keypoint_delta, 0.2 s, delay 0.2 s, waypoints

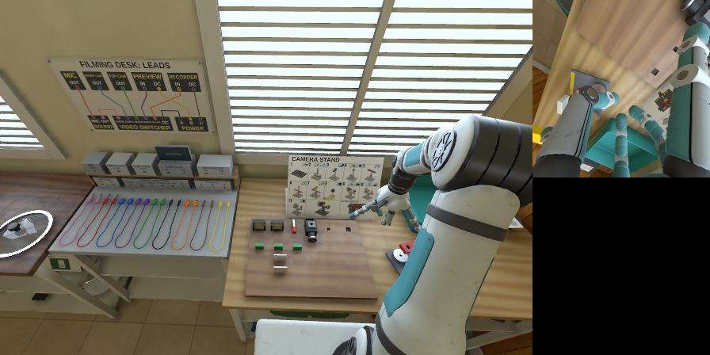R 426 705 490, 5 100 -6, 35 4 94, 24, tips 0 -19 145, 110 -35 132, 12 16 145, -12 17 144, -111 -36 131. Base. Camera 1720, 0 71 70, 100 0 0

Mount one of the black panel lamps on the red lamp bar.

R320540537520498489512498508t500495502i504499496m502503502r498503502l498499498 B500500500
